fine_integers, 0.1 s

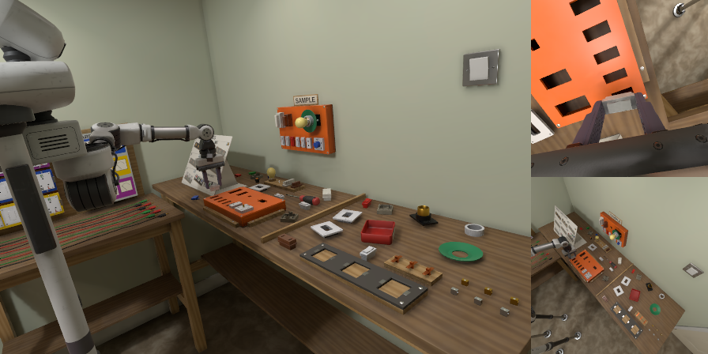R 722 285 103, 0 1 -100, -98 18 0, 45. Base. Camera 132 -922 465, 56 78 -26, 79 -60 -13
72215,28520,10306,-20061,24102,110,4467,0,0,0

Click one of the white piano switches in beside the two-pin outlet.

71803,21869,10086,-20777,23589,12,3267,-1,1,0
